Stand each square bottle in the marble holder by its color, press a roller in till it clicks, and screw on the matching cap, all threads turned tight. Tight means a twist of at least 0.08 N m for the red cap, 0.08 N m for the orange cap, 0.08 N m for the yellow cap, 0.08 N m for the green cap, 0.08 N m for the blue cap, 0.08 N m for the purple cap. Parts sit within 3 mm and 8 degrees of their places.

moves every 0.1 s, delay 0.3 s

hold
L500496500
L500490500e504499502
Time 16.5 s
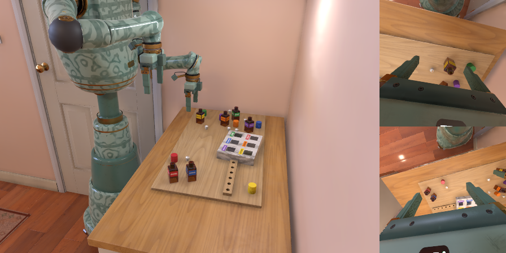C527 R469591505500600500528500596110e419535452 L505639577500600500528500596110e446592620

L500489500e506499504
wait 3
Le504500504
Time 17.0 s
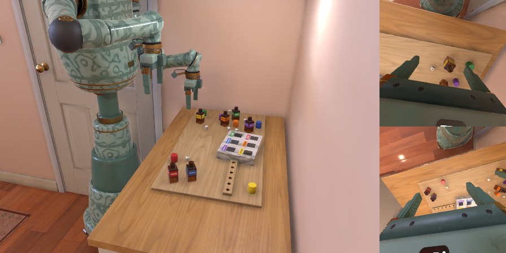C527 R469591505500600500528500596110e419535452 L505636577500600500528500596110e448591621

Le509500510
Le512499513
hold
hold
hold
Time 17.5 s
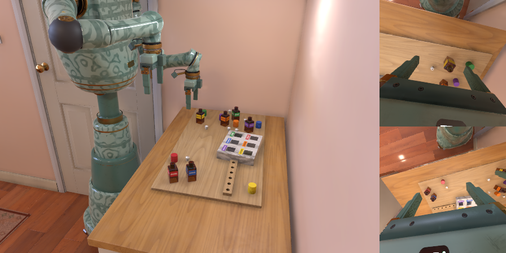C527 R469591505500600500528500596110e419535452 L505636577500600500528500596110e449592623

B500498499
B502492493
B505483484
L499500498501500500500 B508472473
B511462464
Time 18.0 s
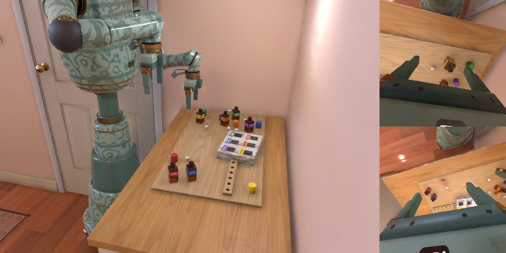C527 R469591505500600500529500596110e419535452 L505636577500600500528500596110e451591625

B512454457
L499499498 B513448452
B514444448
R498499501 B515441445
B515441445
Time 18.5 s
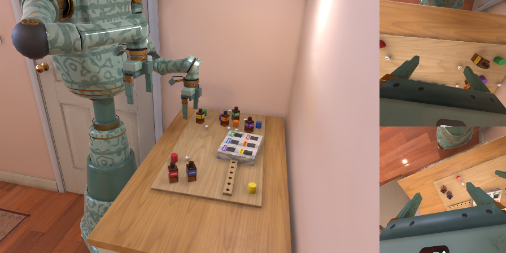C527 R458591478500600500540500592110e404535435 L502636545500600500539500592110e454591603

B515442446
B514447451
B513452455
B511459462
B508468470
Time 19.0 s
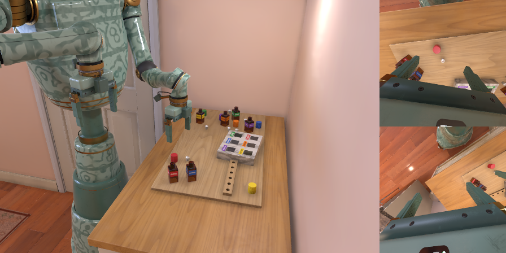C527 R431591434500600500559500581110e366535401 L488636490500600500558500581110e454591553

B506478479
B503489489
hold
hold
hold
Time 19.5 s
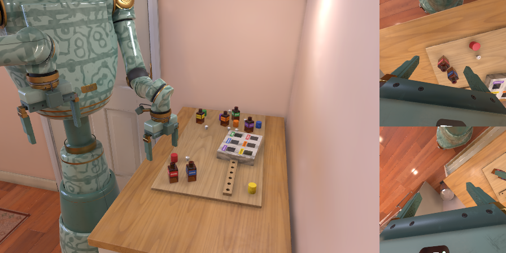C527 R415591416501600500566499575110e348535390 L478636466500600501566499575110e450591534

hold
hold
hold
hold
hold
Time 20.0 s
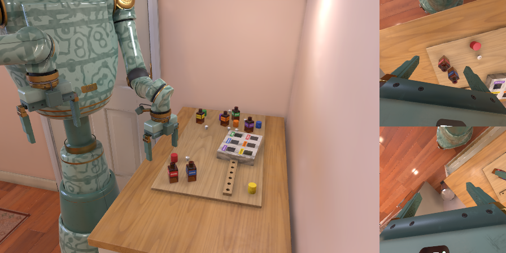C527 R415591416500600500566500575110e347535390 L478636467500600500566500575110e450591533

Le510499504
Le525496509
Le536492512
Le539488511
Le540484509
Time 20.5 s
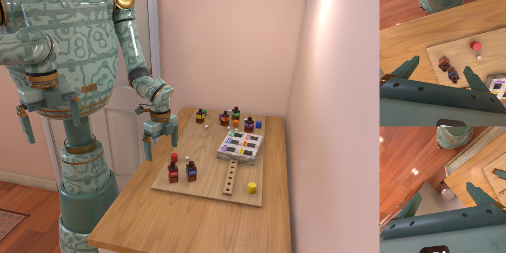C527 R415591416500600500566500575110e347535390 L478636467500600500566499575110e454591535

Le539481507
Le537479504
L500500501e536476501
L501500501e534474499
Le530472496
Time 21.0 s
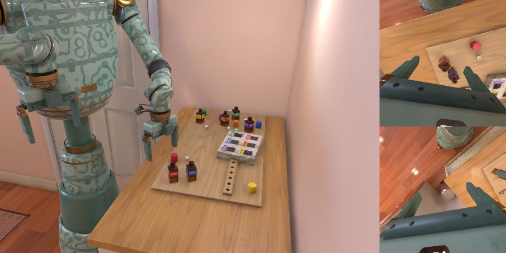C527 R415591416500600500566500575110e347535390 L478636466501600500566499575110e474582539

Le527471494
L500499500e519478495
hold
hold
hold
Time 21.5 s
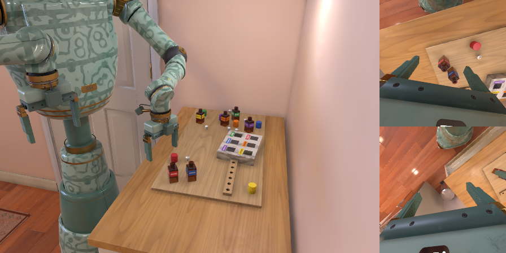C527 R415591416500600500566500575110e347535390 L478636467501600500566500575110e489569537

hold
R500502500 L500499500
R500505500e501500499 Le503503500
R500508501e501502498 Le504505500
R500510500e501506498 Le505507500
R500513500e500509499 Le506508500
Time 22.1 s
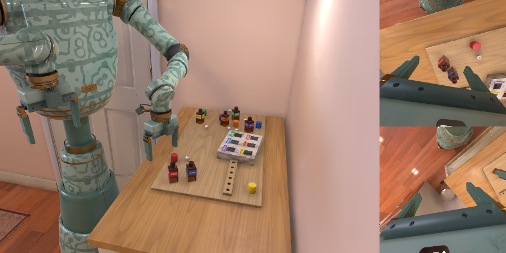C527 R415591416500600500566500575110e347535390 L478636467500600500566500575110e489568537

R499515500e500512498 Le506510500
R499516501e501513498 L500498500e507510499
R500518501e501515498 Le508511499
R500520500e501517498 Le508511499
R500521500e501518498 Le508511498
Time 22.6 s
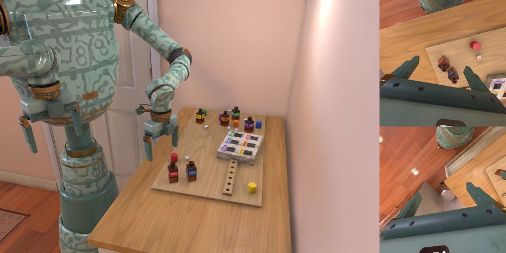C527 R415598416500600500566500575110e348538389 L478636467500600500566500575110e492572537

R500522500e501518498 Le508510497
R499522501e501519498 Le509510497
R499522501e501520498 Le509510497
R500521500e501519498 Le509510497
R500521500e501519498 Le509510496
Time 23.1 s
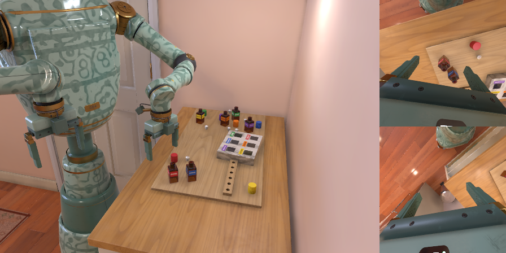C527 R415610416500600500566500575110e348547388 L478636467500600500566500575110e496578537

R500519500e501519497 L500500500e509510496
R500518500e501518497 Le508509496
R500516500e501516498 L500500500e507507496
R500513501e501513498 Le506506496
R499511501e501511498 Le505505497
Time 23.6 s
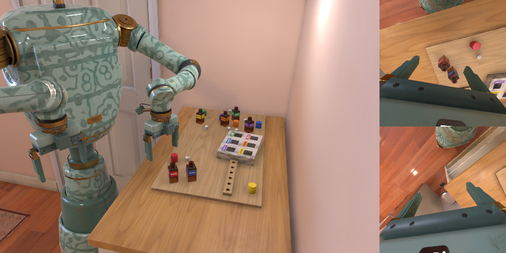C527 R415621416500600500566500575110e349558387 L478636467500600500566500575110e501583535

R499509500e501508499
R500507500 L500501500
R500504501e501502499 Le501502499
hold
hold
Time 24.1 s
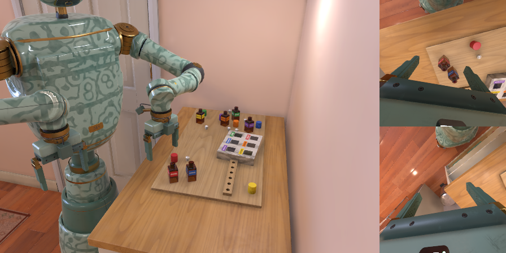C527 R415627416500600500566500575110e349564386 L478636467500600500566500575110e504586534

hold
hold
L509502497500514500460
L519505494500529500460
L522508494500535500460
L519510495500534500473e494513502
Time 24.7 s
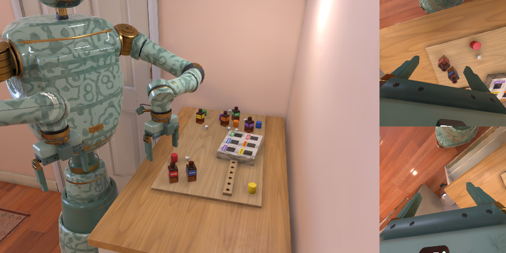C527 R415628417500600500566500575110e350565386 L478636467500600500566500575110e504587534

L511508497500523500500e494512501
R499500500 L504505499500511500500
L501503500
hold
L499500500
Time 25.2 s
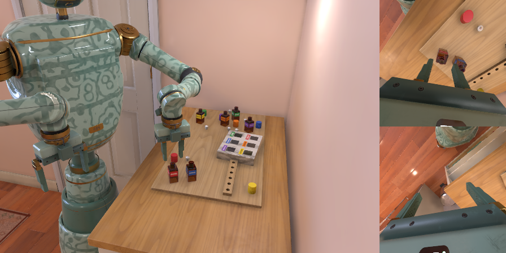C527 R415628417500600500566500575110e350565386 L487640464500600500595500532046e502592534

hold
hold
hold
L498509499
L497520499500499500500
L498527499
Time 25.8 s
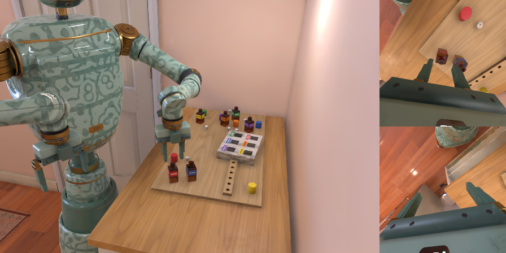C527 R415628416500600500566500575110e349565386 L487641464500600500596500529046e502592534

L500527500
L500523500
L499516501
L499508501
hold
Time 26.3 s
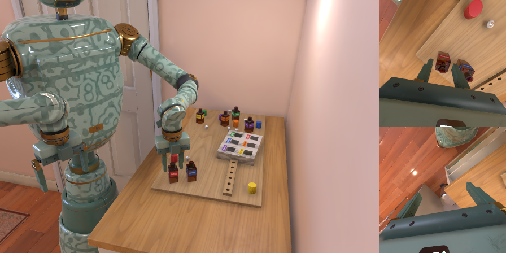C527 R415628416500600500566500575110e349565386 L487652463500600501595500530046e499598534

hold
L500499500500500500480
hold
hold
hold
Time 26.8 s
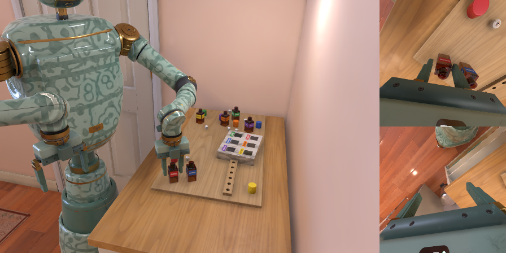C527 R415628416500600500566500575110e349565386 L487655463500600500595500530031e497600535

L500499500500500500493
L500499500500500500504
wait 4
L501480501499502500500
L503460503499503500500
L507445505500505500500
L512444510501507500500
L526456520501509500500e517474518
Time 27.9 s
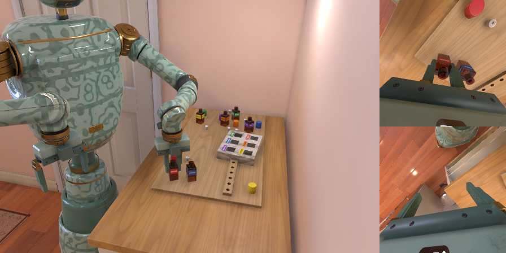C527 R415628416500600500566500575110e349565386 L487650463500600499596500528031e498599535

L540474530501510500500e513487532
L548490537500510501500e508495539
L551499539500511500500e504499541
L551505539500511500500e501502538
L550508538501512500500e499503533
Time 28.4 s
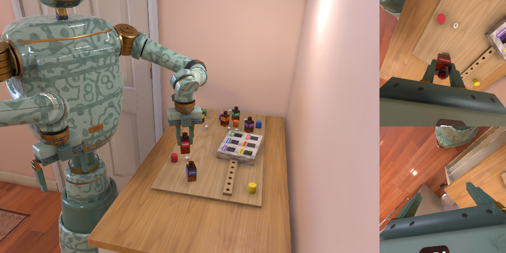C527 R415628416500600500566500575110e349565386 L500629473500600500599500514031e507586543

L551508538501512499500
L551508538500512499500
L550509539500512499500
L550509538500512499500
L551509538500511499500
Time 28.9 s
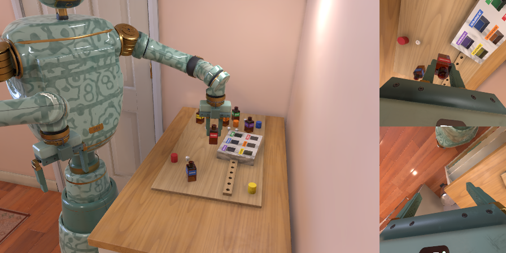C527 R415628416500600500566500575110e349565386 L527632494500600500600500493031e507586562

L551508538500510500500
L550508537500509500500
L549509536500509499500
L544511532500507498500
L536513527500505498500
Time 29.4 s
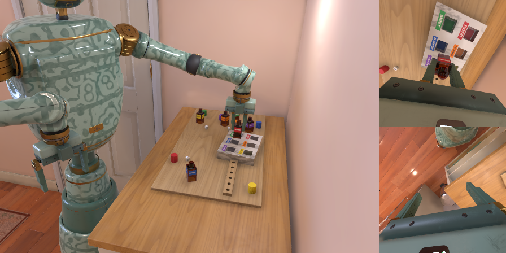C527 R415628417500600500566500575110e349565386 L553637514499600500596501473031e506586569

L521512516501504499500
L508509506
hold
L500501499
hold
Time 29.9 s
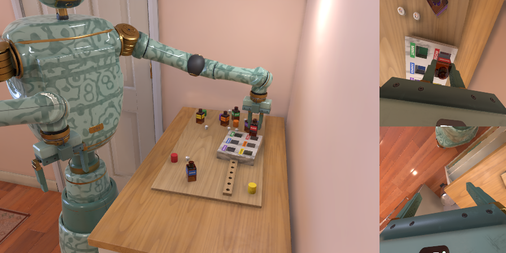C527 R415628417500600500566500575110e349565386 L571643528499600500593501463031e508585564

hold
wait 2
L499498500
hold
L499499500
hold
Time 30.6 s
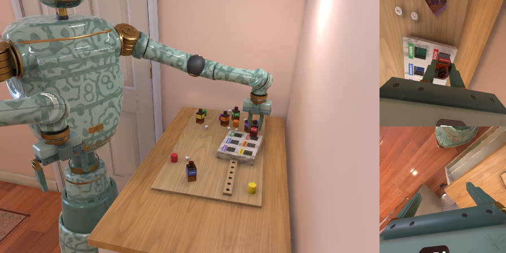C527 R415628417500600500566500575110e349565386 L571644528500600500593500463031e508585563

hold
L500499500
L501499499
L502500498
L502502499
L501505499
L500509500
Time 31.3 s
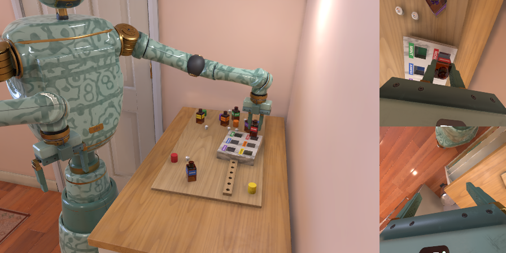C527 R415628417500600500566500575110e349565386 L571644527500600500593500463031e508585562

L499512501
L499513501
L500513501
L500511500
L500507499
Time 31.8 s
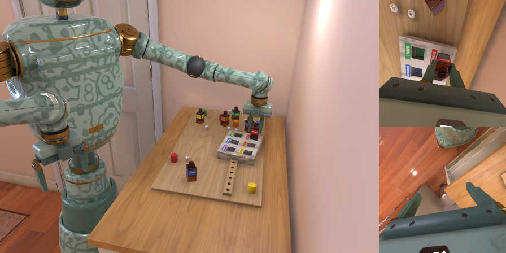C527 R415628417500600500566500575110e349565386 L572648527500600500593500463031e507586560

hold
L500500501
hold
hold
hold
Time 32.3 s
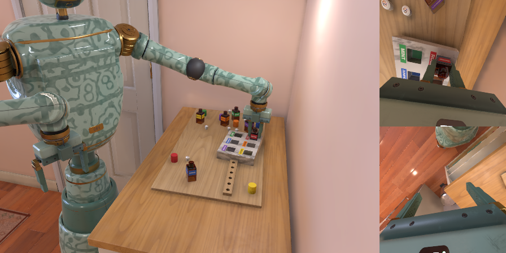C527 R415628416500600500566500575110e349565386 L572653527500600500593500463031e507588558

hold
hold
L500500501
hold
hold
L500500501500500500511
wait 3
L499496500
L499478499
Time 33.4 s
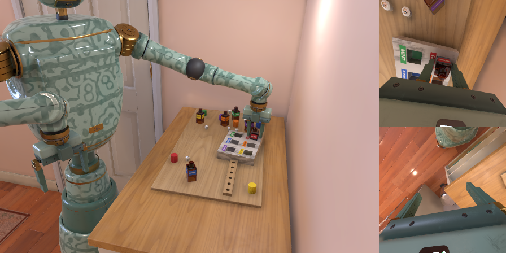C527 R415628417500600500566500575110e349565386 L572653527500600500593500463042e507588558

L500461502500502500500
L500460515499510500503
L500470531499520500504
L500485547500531501500
L501497557500539501500
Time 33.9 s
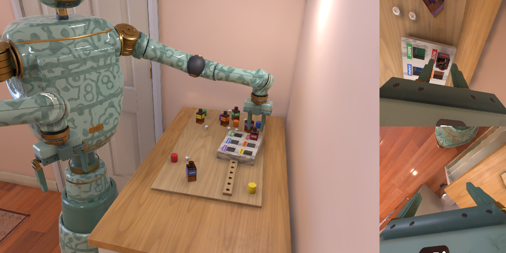C527 R415628416500600500566500575110e349565386 L572642528500600500592500461043e508585561

L501505557500537501500
L500509548500529500500
L500509530500518500500
L500508513500508500500
L500505503
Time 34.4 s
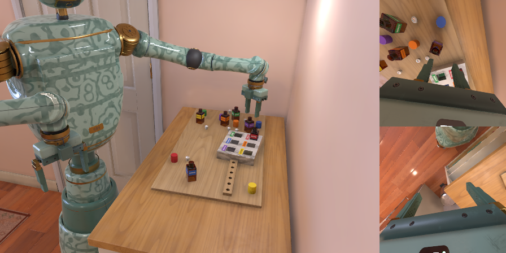C527 R415628417500600500566500575110e349565386 L572638554500600500556500417046e505582579

hold
hold
hold
hold
hold
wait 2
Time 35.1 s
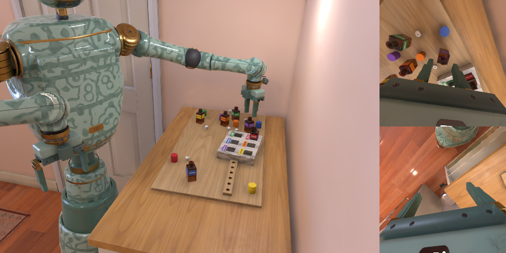C527 R415628417500600500566500575110e349565386 L572641559500600500546500411046e503582583

L500508499500501500500
L500518499
L500525499
L500526501
L499522501
L499515501
L500507500
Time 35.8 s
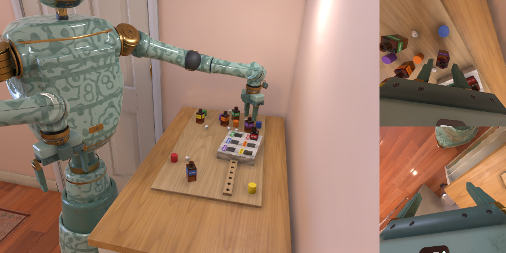C527 R415628417500600500566500575110e349565386 L572649559500600500545500411046e503586579

L500502500
hold
L499499500500500500481
L500499500
hold
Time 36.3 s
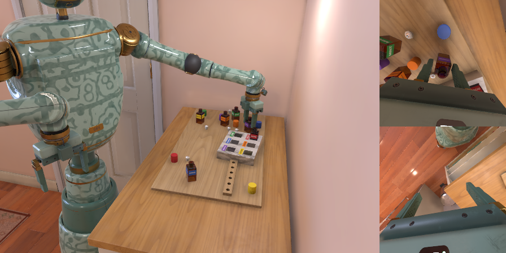C527 R415628417500600500566500575110e349565386 L572655559500600500545500411046e503588578

hold
L499500500500500500493
hold
L499500500500500500504
hold
hold
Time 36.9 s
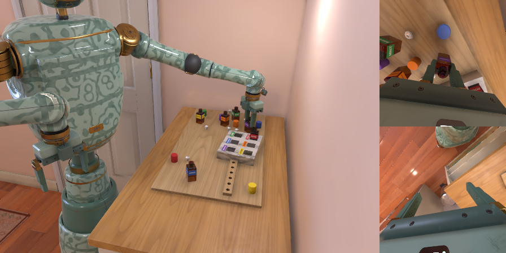C527 R415628417500600500566500575110e349565386 L572655559500600500545500411031e503587578

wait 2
L497483494500497500505
L493467486500493500500
L485461473500489500500
L478466461500485500500
L474478451500481500500
L472491447500479501500
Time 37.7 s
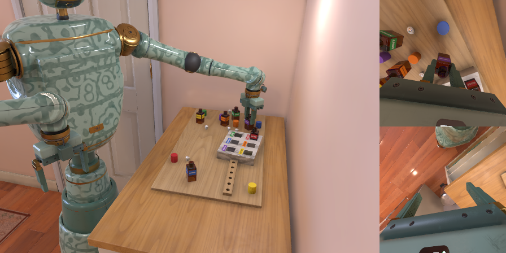C527 R415628417500600500566500575110e349565386 L571648556500600500549500413031e503586581

L470499444500478501500
L471501445499478500500
L470501445499479500500
L471502447500481500500
L475505452500485500500
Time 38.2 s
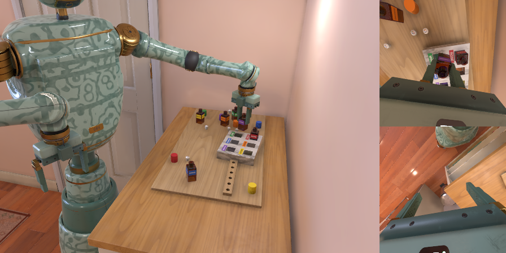C527 R415628417500600500566500575110e349565386 L558639531500600501575500434031e504585579

L480508463499489500500
L488509478499493500500
L495507492
L499504499
hold
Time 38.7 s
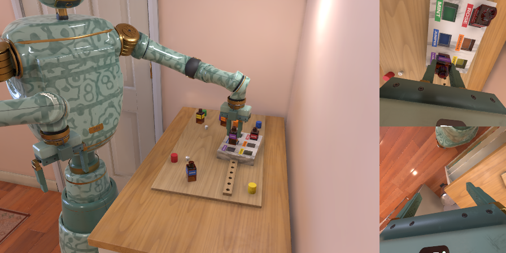C527 R415628416500600500566500575110e349565386 L545642506500600500592500460031e505590566

hold
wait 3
L500500501
hold
L500499501
hold
